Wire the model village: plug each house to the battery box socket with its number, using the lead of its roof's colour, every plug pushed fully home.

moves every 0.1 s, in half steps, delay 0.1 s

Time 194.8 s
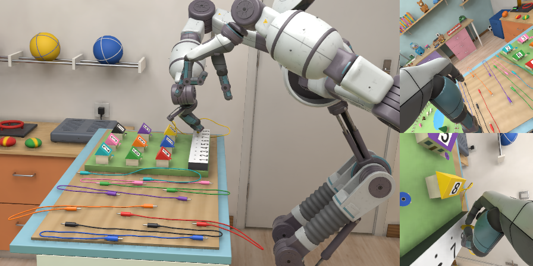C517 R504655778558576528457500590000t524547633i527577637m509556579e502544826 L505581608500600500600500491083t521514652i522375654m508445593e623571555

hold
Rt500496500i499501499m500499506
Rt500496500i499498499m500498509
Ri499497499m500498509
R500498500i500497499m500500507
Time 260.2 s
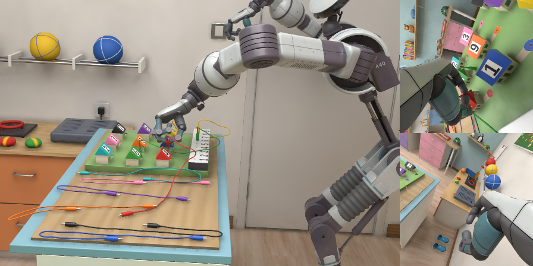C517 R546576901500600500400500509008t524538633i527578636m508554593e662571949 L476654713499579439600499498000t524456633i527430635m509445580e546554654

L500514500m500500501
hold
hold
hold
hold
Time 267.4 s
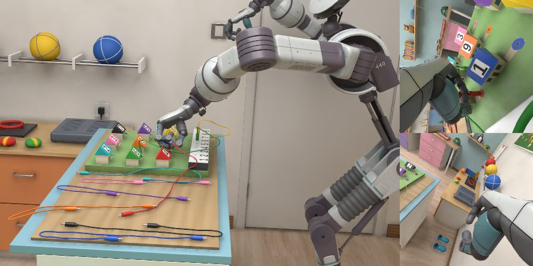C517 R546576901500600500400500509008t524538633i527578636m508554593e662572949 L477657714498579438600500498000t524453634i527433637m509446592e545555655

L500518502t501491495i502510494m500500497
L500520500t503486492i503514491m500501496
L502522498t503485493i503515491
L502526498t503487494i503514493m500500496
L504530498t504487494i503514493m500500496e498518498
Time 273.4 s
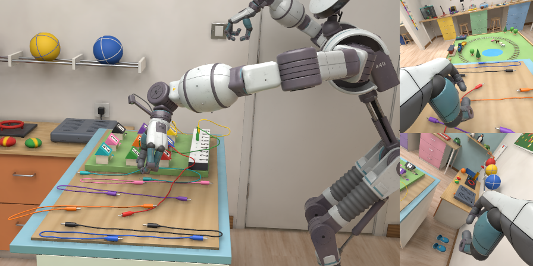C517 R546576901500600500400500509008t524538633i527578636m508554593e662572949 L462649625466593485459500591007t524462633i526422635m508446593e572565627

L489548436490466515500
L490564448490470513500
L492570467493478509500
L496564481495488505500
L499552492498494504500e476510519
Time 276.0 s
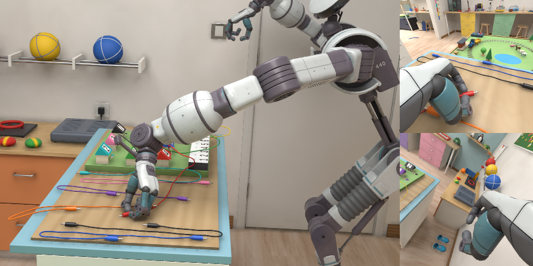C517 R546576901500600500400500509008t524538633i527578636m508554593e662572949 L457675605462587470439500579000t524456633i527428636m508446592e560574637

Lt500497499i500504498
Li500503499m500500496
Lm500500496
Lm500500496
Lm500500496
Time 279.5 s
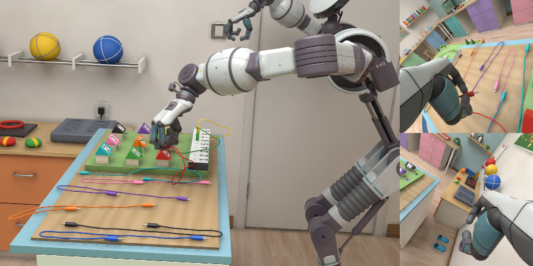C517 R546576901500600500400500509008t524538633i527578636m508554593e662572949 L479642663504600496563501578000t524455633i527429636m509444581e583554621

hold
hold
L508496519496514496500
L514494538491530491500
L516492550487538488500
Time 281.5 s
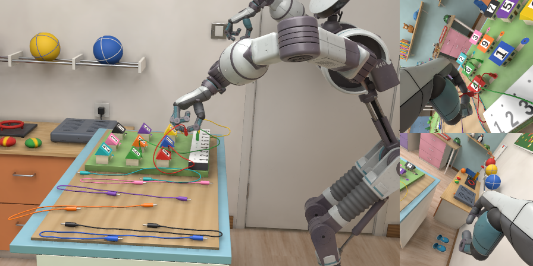C517 R546576901500600500400500509008t524538633i527578636m508554593e662571949 L494637707492588453599500484000t524455633i527429636m509444581e569542633

L530514586490528503500t501496498e448486550
L527526580494518501500e444498552
L521544559
L514552536
L506548517500500500500
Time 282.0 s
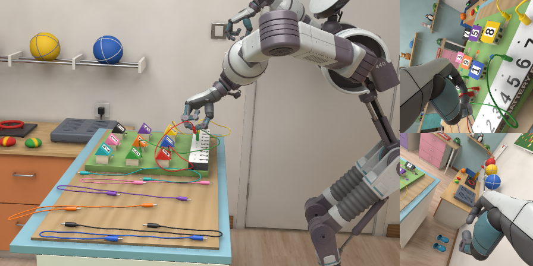C517 R546576901500600500400500509008t524538633i527578636m508554593e662572949 L500643726482584449594500467000t525455633i527429636m509444581e556543645

L501538506m500500499
L500520500
hold
Lm500500501
hold
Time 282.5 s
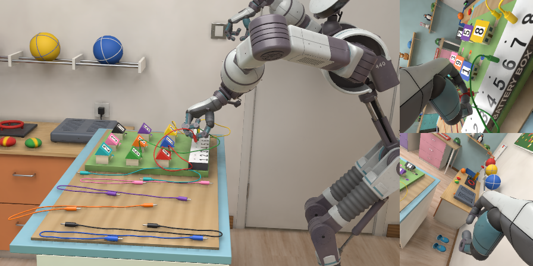C517 R546576901500600500400500509008t524538633i527578636m508554593e662572949 L500650727482584449594500467000t525455633i527429636m509444580e553545647

L500500500
L502504502
L507512505
L505518505
L500518502
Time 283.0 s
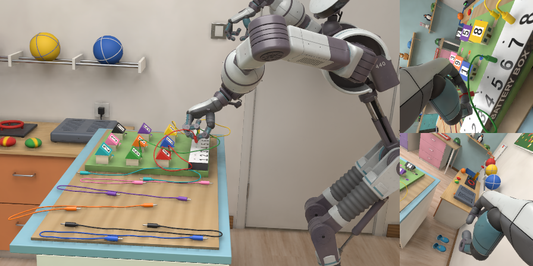C517 R546576901500600500400500509008t524538633i527578636m508554593e662572949 L501652727482584449594500467000t525455633i527429636m509444581e552546648

L494512497
L495508495
L495506495
L496508500
L500506502
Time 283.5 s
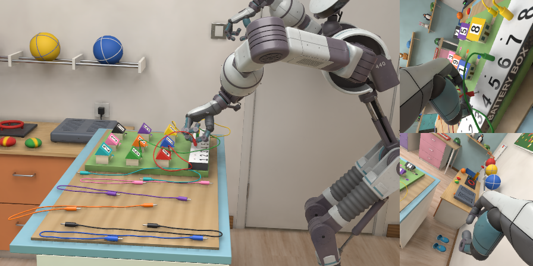C517 R546576901500600500400500509008t524538633i527578636m508554593e662572949 L500654727482584449594500467000t525455633i527429636m509444581e552547648

L503502506
L505500507
L503500508t502495498m500500499
L503498508t502494497i501505497
L503496508t501495498i500504498m500500498
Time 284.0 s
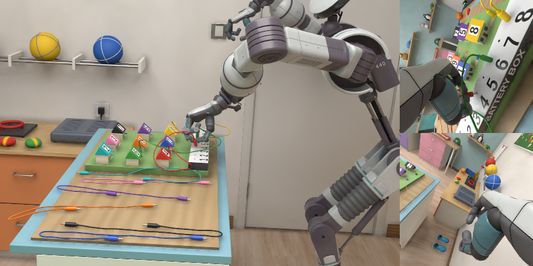C517 R546576901500600500400500509008t524538633i527578636m508554593e662572949 L501654728482584449594500467000t525455633i527429636m509444580e551547650

L505498511t501496498m500500499
L507498511
L507500513m500500501
L507500513i501504498
L505502511
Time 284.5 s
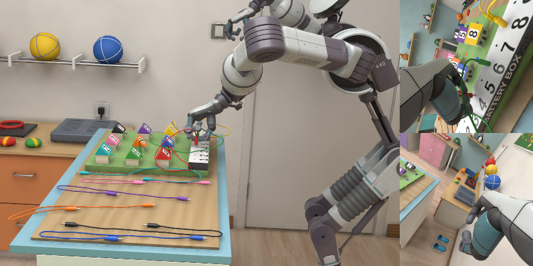C517 R546576901500600500400500509008t524538633i527578636m508554593e662572949 L502654731482584449594500467000t525455633i527428636m509444580e549547652

Lt499497499
hold
hold
hold
hold
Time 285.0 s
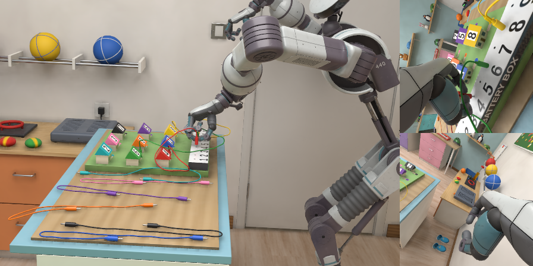C517 R546576901500600500400500509008t524538633i527578636m508554593e662572949 L502654732482584449594500467000t524456633i527428636m509444580e549547653

Lt501495498i501505498m500501501
Lt501492496i502509496
L500504500t501489495i502511494
L502510498i502512494m500499499
L502514498t501486493i502514492m500499498
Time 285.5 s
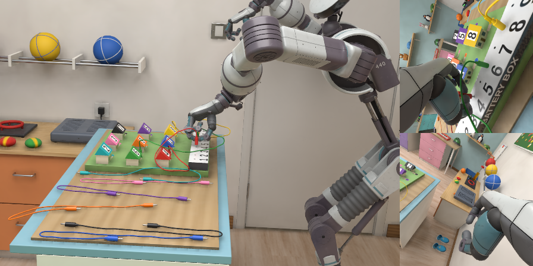C517 R546576901500600500400500509008t524538633i527578636m508554593e662572949 L502654732482584449594500467000t524455633i528428636m509445581e548547653

L502516498t502484492i503516491
Lt503482490i503519489
Lt504480489i502521487
L502504498t505479488i497521486
L500498498t505482490i502517489
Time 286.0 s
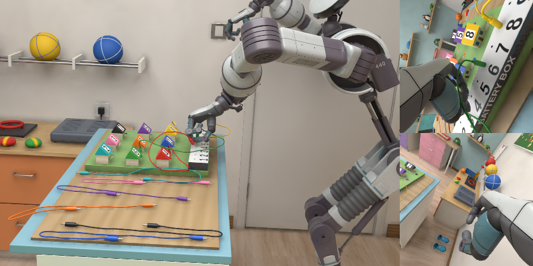C517 R546576901500600500400500509008t524538633i527578636m508554593e662572949 L503656732482584449594500467000t522448630i528435633m509444579e548548653

L500496500
hold
Lt506481489i504518488
hold
hold
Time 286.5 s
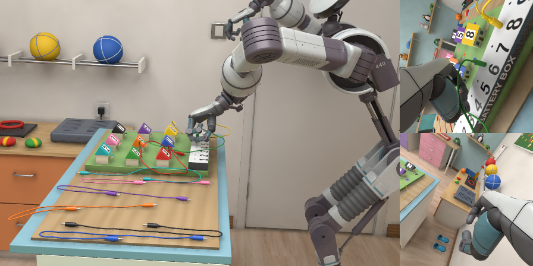C517 R546576901500600500400500509008t524538633i527578636m508554593e662572949 L503656732482584449594500467000t522448631i528436634m509444579e548548653

Lt506481489
Li504519488
hold
Lt506480489
Lt506480488i504519487
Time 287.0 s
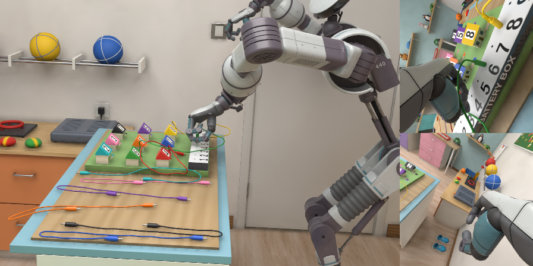C517 R546576901500600500400500509008t524538633i527578636m508554593e662572949 L503656732482584449594500467000t522448631i528436634m509444579e548548653

Lt506481489i504518488
Lt504490494i502508493m500501504
Lt502504500i499495499m500502509
L500498500t502511502i498488501m500501509
L500494500i497489502m500500508
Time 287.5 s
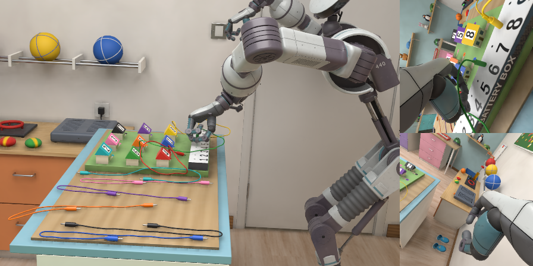C517 R546576901500600500400500509008t524538633i527578636m508554593e662572949 L503656732482584449594500467000t523451631i528431634m509446587e548548653

L498484498t501508502m500500506
L498476496
L497470494
L498474496t500501500
L498486498
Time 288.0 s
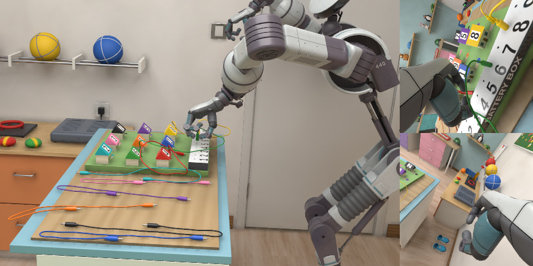C517 R546576901500600500400500509008t524538633i527578636m508554593e662572949 L502650731482584449594500467004t524460633i527424636m509446593e551545651

hold
hold
L500484500502512498500t500502500i499498500
L500468500504524498500
L498462498506534497500
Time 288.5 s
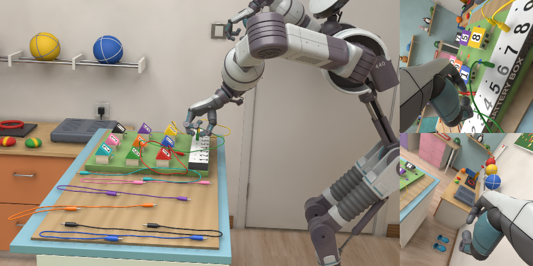C517 R545576901500600500400500509008t524538633i527578636m508554593e662572949 L502647731479585451592500460006t524461633i526423636m509446593e554543647

L496468496509538495500
L493474495509540495500
L491478495509540495500
L491482495509538495500
L489482493509538495500
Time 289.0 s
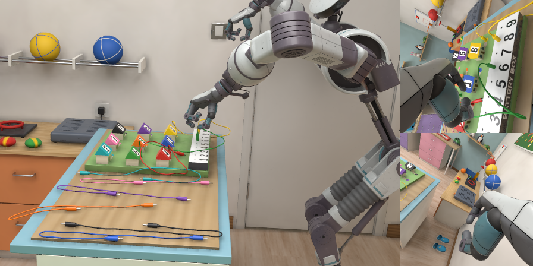C517 R546576901500600500400500509008t524538633i527578636m508554593e662572949 L500641731468588465573500432007t524462633i526422636m509446593e570541633

L487486492507540493500
L485488492507540493500
L483492492507540491500
L483494492505538491500e515456506
L483494494505534493500e504442521
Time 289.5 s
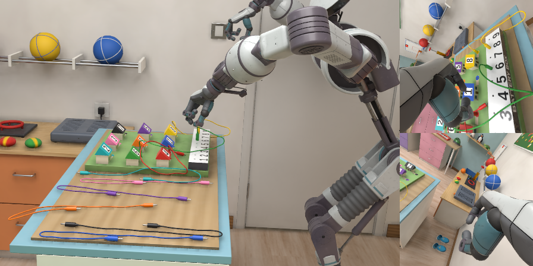C517 R546576901500600500400500509008t524538633i527578636m508554593e662572949 L496638729465592482545499411007t524462633i526422636m509446593e578534629

L487498494503528494500e491426539
L489498495503526494500e483406560
L489498495501522494500e485436545
L487498494500518496500e495494505
L491502495500516496500
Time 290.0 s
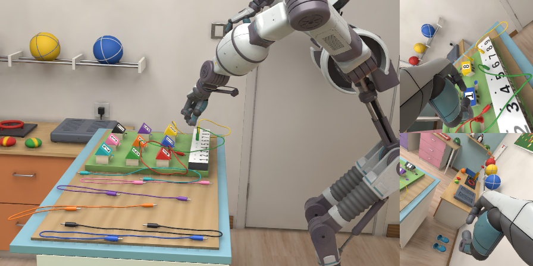C517 R546576902500600500400500509008t524538633i527578636m508554593e662572949 L493637729466594491525500403007t524462633i526422636m509446593e576521637

L493504493500516496500
L491502491500518496500
L489502493501528494500
L483504492501536492500
L479510490501540490500
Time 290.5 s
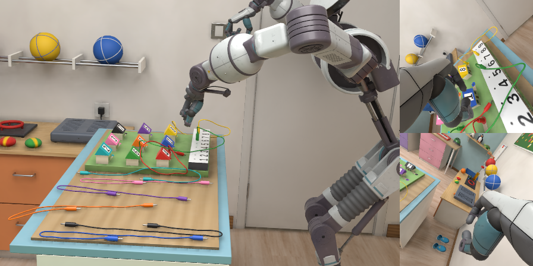C517 R546576901500600500400500509008t524538633i527578636m508554593e662572949 L491638727469595498504499400007t524462633i526422636m509446593e577541628

L475516487501536492500
L477530489501528494500
L479538491500520496500
L487542494
L493536495
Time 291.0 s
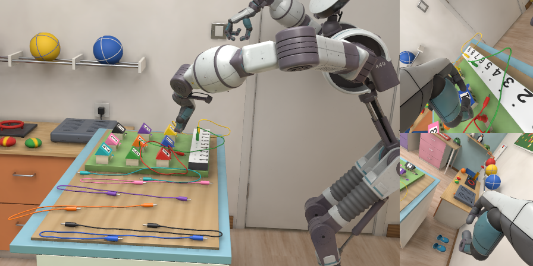C517 R546576901500600500400500509008t524538633i527578636m508554593e662572949 L486646725475597505482500402007t524462633i526422636m509446593e570551630

L498522498
hold
hold
hold
hold
hold
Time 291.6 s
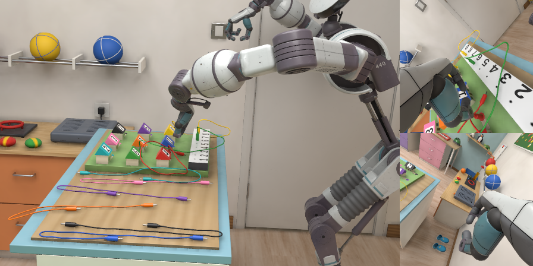C517 R546576901500600500400500509008t524538633i527578636m508554593e662572949 L485648725474597505483500402007t524462633i526422636m509446593e570552630

L500520500t500501500i500498500
L500540500t500504500i500496500
L500560498
L500564498
L500560500
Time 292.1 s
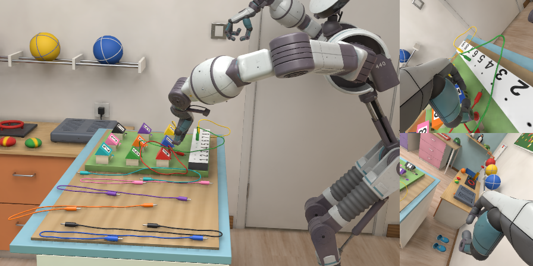C517 R546576901500600500400500509008t524538633i527578636m508554593e662572949 L486659724475597504482500402013t524465633i526418636m509446593e567557631

L500550500500500500500
L500536500
L500526500
L500512500
hold
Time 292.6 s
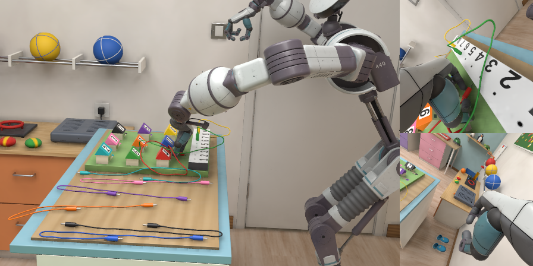C517 R546576901500600500400500509008t524538633i527578636m508554593e662572949 L485667724475597504482500402013t524466633i526418636m509446593e565561633

L500500500
hold
hold
hold
hold
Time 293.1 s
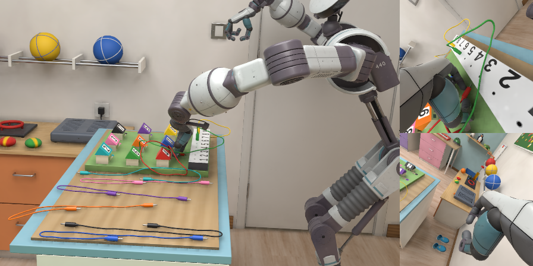C517 R546576901500600500400500509008t524538633i527578636m508554593e662572949 L485667724475597504482500402013t524466633i526418636m509446593e565561633

L500502500
L500504500
L500504500
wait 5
L502500502
hold
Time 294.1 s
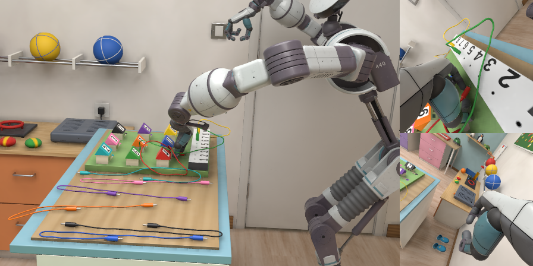C517 R546576901500600500400500509008t524538633i527578636m508554593e662572949 L486668724475597504482500402013t524466633i526418636m509446593e565561633

hold
hold
hold
L500502500
L500504500
L500504500
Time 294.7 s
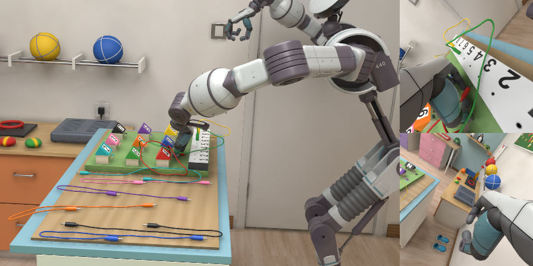C517 R546576901500600500400500509008t524538633i527578636m508554593e662572949 L486668725475597505482500402013t524466633i526418635m509446593e565561633

Li499499500
L500504498
hold
hold
hold
L500502500t500498500i500501501
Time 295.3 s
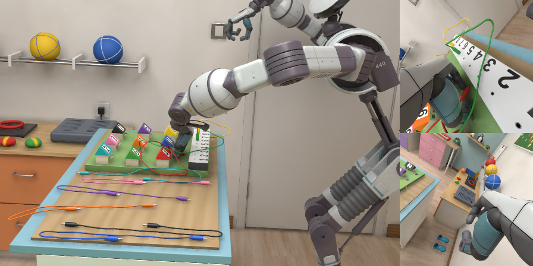C517 R546576901500600500400500509008t524538633i527578636m508554593e662572949 L486668725475597505482500402013t524466633i526418635m509446593e565561633

Lt500495500i500504501
hold
Li501505500
Li501505500
Lt500499500i501505500
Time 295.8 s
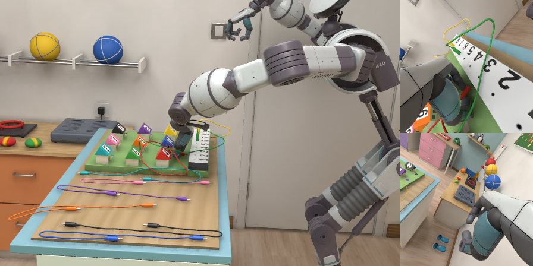C517 R546576901500600500400500509008t524538633i527578636m508554593e662572949 L486668725475597505482500402006t524461633i527423635m509446593e565561633

Lt500499500i500505500
Lt500501500i500500499
Lt500499498i500501499m500500498
Lt500497498i500501499m500501496
Lt500496498i500504499
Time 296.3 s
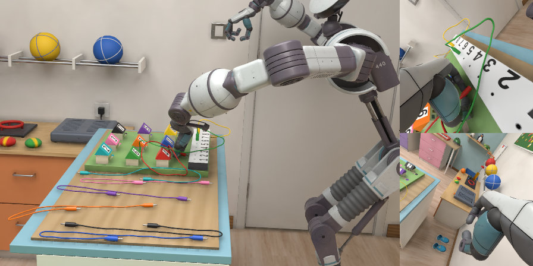C517 R546576901500600500400500509008t524538633i527578636m508554593e662572949 L486669725475597505482500402004t524460632i527426634m509446591e565561633

Lm500500496
Lm500500496
Lt500497500i500503500m500500496
Lt500498500i500502500m500500496
Lt500499500i500501500m500500496
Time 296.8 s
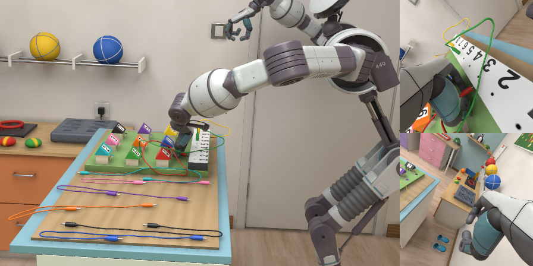C517 R546576901500600500400500509008t524538633i527578636m508554593e662572949 L486668725475597504482500402000t524458632i527428634m509447585e565561633

Lt501499500m500499498
L500496500t501497499i500502499
L500484500m500498499
L500470500t501496499i501503499m500499498
L500460500i501504499m500499497
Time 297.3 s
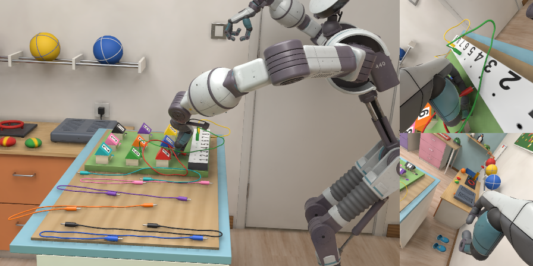C517 R546576901500600500400500509008t524538633i527578636m508554593e662572949 L486666724475597504482500402001t524458632i527429634m509445581e566560632

L500466500
L500480500
hold
Lm500500499
hold
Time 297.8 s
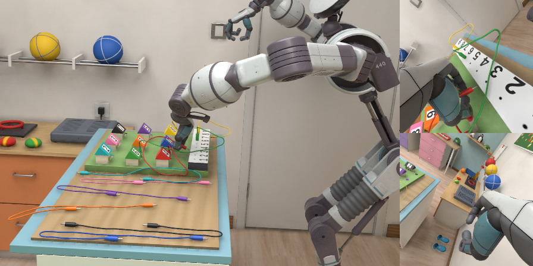C517 R546576901500600500400500509008t524538633i527578636m508554593e662572949 L486661725475597504482500402000t524457632i528429635m509444579e567558632

hold
L500494500
L500486500e500488502
L500476500i500503499m500500501
L500468500
L502456500500502500500
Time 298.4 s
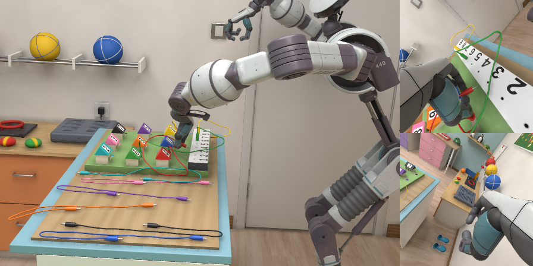C517 R546576901500600500400500509008t524538633i527578636m508554593e662571949 L486658725474597505482500402000t524457632i527429635m509444579e568555631

L498438500500504502500m500500501
L496418498501508506500
L494406497503512510500
L491396495504516515500
L485392492504520519500
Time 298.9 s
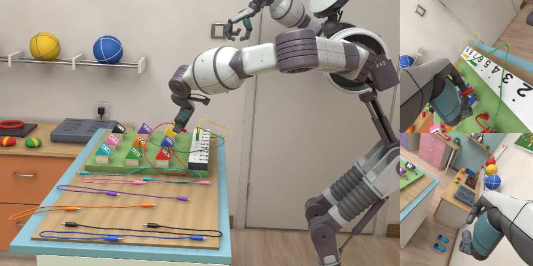C517 R546576901500600500400500509008t524538633i527578636m508554593e663571949 L485639724470595508476500403000t524457632i527429635m509444580e573550628

L483392492506524521500t500496499i501504498m500500499
L487398494508526521500t500495499i501505498
L505428511510526521500t501494498i501506497
L527468529510524521500i501506497
L544524539510524519500t501493497i501506497
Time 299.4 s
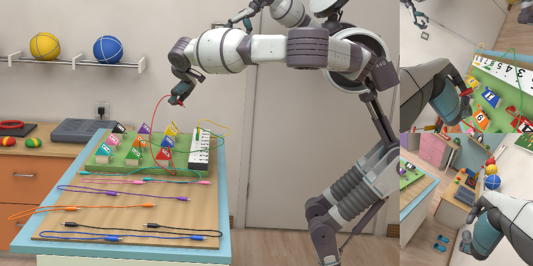C517 R546576901500600500400500509008t524538633i527578636m508554593e663571949 L482615725456587521456500410000t524457633i527430635m509444579e579550624

L549564542510524517500i501507497
L548592538510522515500t501494498i501506498
L540598533511518513500i501505498
L529594524507512509500i501506497
L520588516505506505500t502493498i501507497
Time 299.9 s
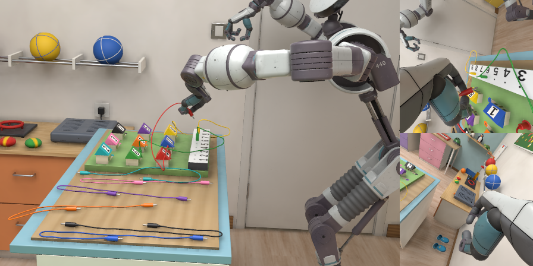C517 R546576901500600500400500509008t524538633i527578636m508554593e662571949 L493633735449578537441500420000t523456632i527430635m509444579e580560622

L509576507
L504568502t502494498i501506497
L500550500t502495498i501505497
L500538500t501498499i500503499
L500520500t501497499
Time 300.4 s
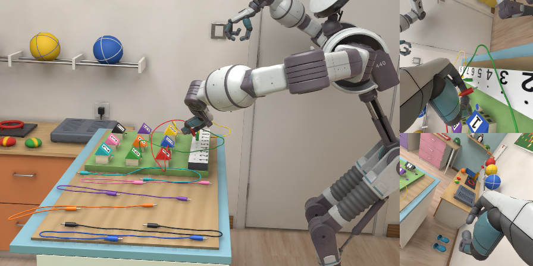C517 R546576901500600500400500509008t524538633i527578636m508554593e662571949 L495650737449577539439500420000t524457633i527430635m509444579e578566623

Lm500500501
hold
hold
L505510493
L507518489
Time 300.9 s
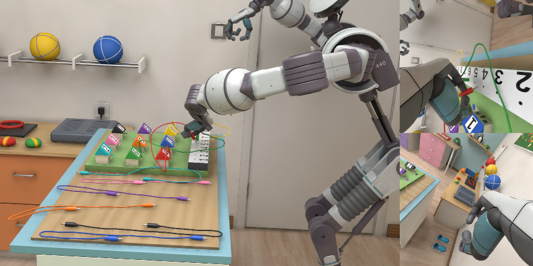C517 R546576901500600500400500509008t524538633i527578636m508554593e663571949 L495652737449577539439500420000t524457633i527430635m509444580e578566623

L505520493
L502516502
L499512510
L497508510
L497506506
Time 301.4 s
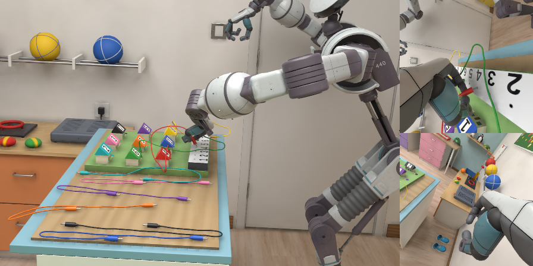C517 R546576901500600500400500509008t524538633i527578636m508554593e662571949 L496656737449577539439500421000t524457633i527430635m509444580e577568624

L500506500
L504504496
L505502495
L506500497
L506498497
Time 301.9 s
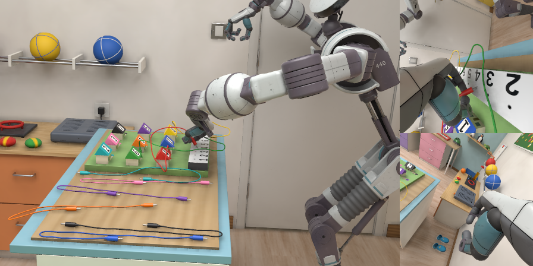C517 R546576901500600500400500509008t524538633i527578636m508554593e662571949 L497657736449577539439500420000t524457633i527430635m509444580e577568623

L508498497
L509498495
L511498495
L511498495
L511500495
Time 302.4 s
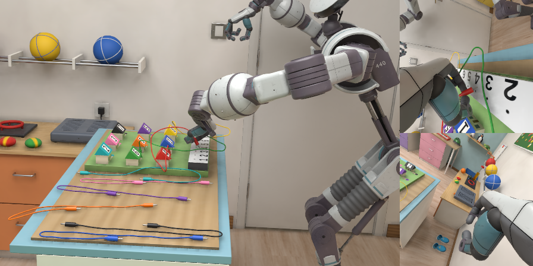C517 R546576901500600500400500509008t524538633i527578636m508554593e662571949 L499656735449577539439500420000t524457633i527430635m509444580e580568622

L511500495
hold
hold
hold
L500492500
L498482502
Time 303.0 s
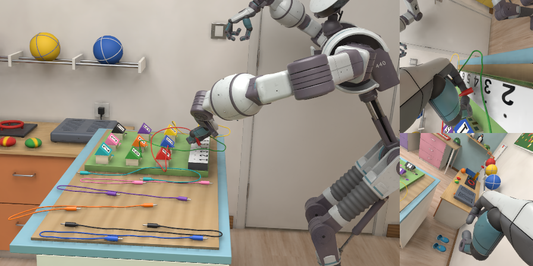C517 R546576901500600500400500509008t524538633i527578636m508554593e662571949 L500656735449577539439500420000t524457633i527430635m509444580e581568621

L491478505
L483482510
L480488512
L483492510
L489496505
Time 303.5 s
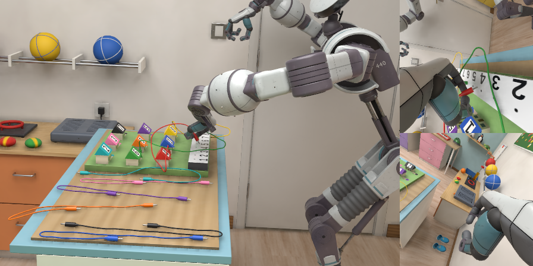C517 R546576901500600500400500509008t524538633i527578636m508554593e662571949 L497652737449577539439500420000t524457633i527430635m509444580e579566623

hold
hold
hold
hold
L498512496
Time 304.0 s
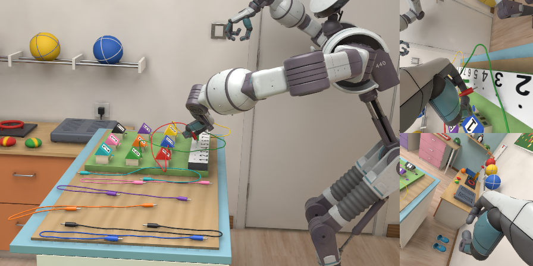C517 R546576901500600500400500509008t524538633i527578636m508554593e662571949 L496651737449577539439500420000t524457633i527430635m509444580e578566623

L497522492
L496524496
L498516504
L497510510
L497508510
